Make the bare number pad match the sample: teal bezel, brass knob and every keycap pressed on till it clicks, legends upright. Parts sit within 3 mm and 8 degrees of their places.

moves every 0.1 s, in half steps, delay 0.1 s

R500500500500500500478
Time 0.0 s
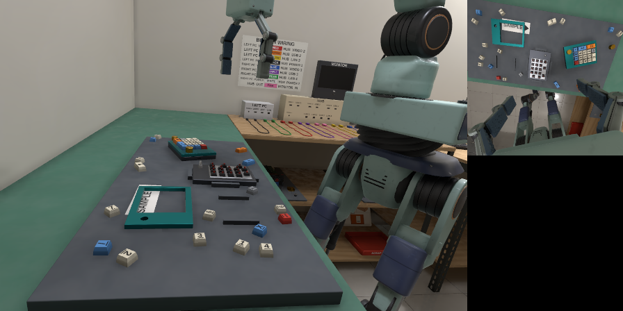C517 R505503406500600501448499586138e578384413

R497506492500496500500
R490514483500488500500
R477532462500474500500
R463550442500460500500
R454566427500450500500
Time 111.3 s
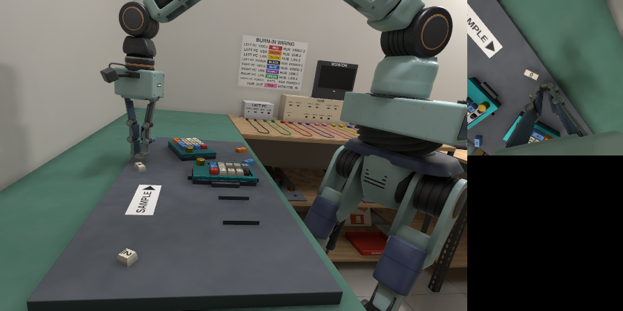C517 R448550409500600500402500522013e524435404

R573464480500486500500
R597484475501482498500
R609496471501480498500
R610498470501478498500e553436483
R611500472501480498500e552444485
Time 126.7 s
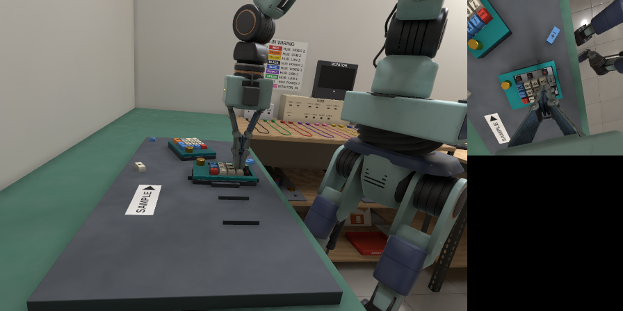C517 R508549395500600500599500514000e559411369

hold
R494494500
R483478499500498500520
R454474503498490499500
R422484505500480500500
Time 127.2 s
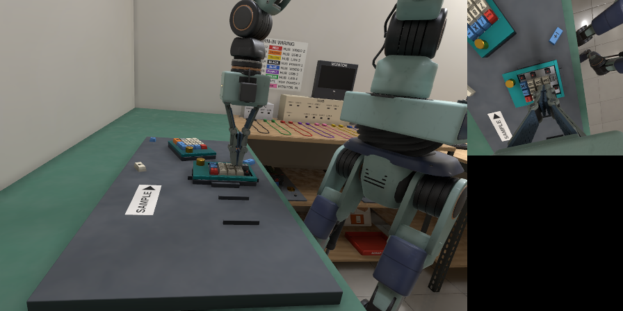C517 R505546395500600500599500516004e560411369

R392494505500474500500
R377498504500472500500
R370498507500470500500e430562519
R370502505499468502500e431566526
R375510505499470502500e430572534
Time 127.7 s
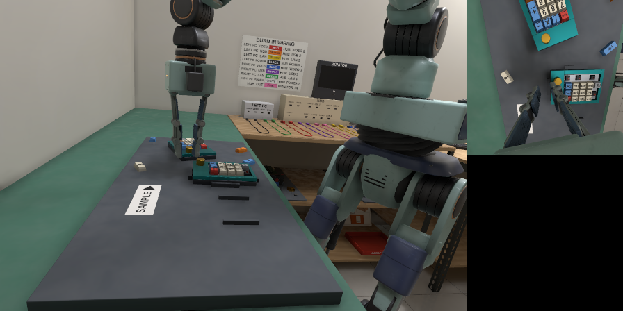C517 R475545396501600501592499540026e545422373

R383518506498472504500
R412520505498478504500
R441518502498486504500
R472510499
hold
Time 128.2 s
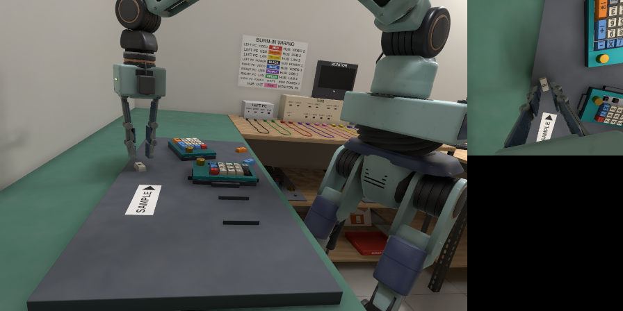C517 R451549397501600500582499558026e530440382

hold
hold
R502514501
R503526503
R503524503
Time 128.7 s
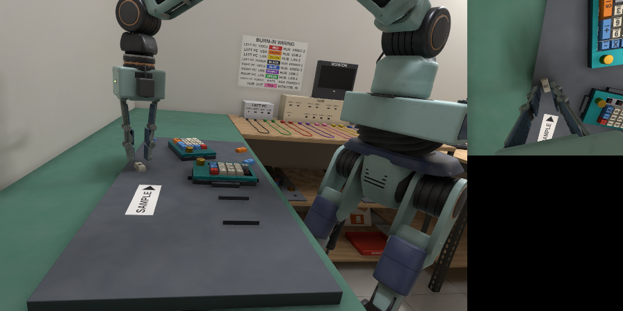C517 R451551397500600500582500558026e529441382

R500512500500500500474
R500504500
R500502500
hold
hold
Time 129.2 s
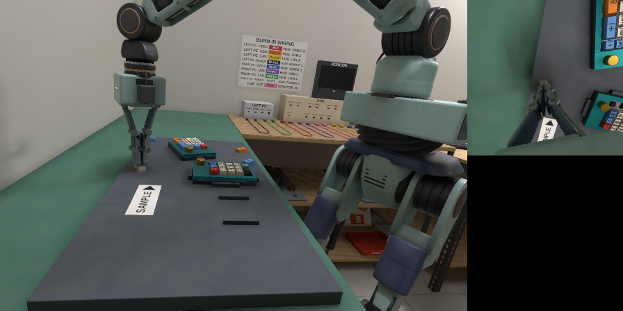C517 R451554398500600500582500558000e528443382

hold
R500498500
R500484500
R506468500
R527452498500506500500
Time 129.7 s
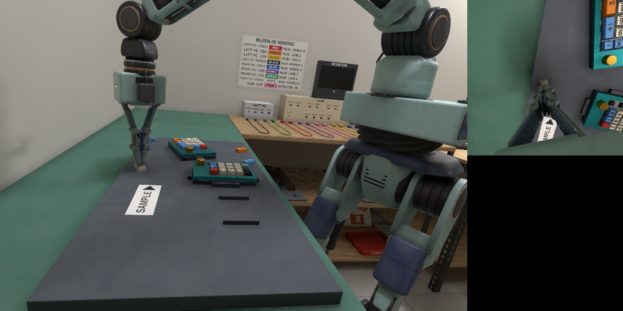C517 R451552398500600500582500558000e529442382

R552450495500512500500
R583464493500518500500e556432465
R607486492501522498500e564436459
R616498492501526498500e565440464
R622502492501528498500e569440470
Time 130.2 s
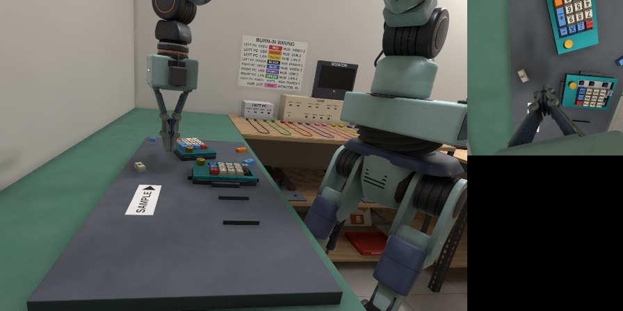C517 R471543396499600500589501545000e541426376

R625502491501528498500e568446476
R619502490501526498500e566452482
R616502492502524496500e562458487
R607504492502524496500e556464491
R578506493499518497500e539476494
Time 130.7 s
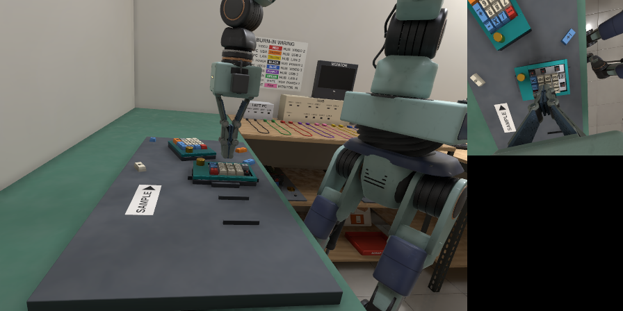C517 R504543394499600500598501521000e560410370

R549506496499510497500
R522504498
R504500500501502498500
R500500500
hold
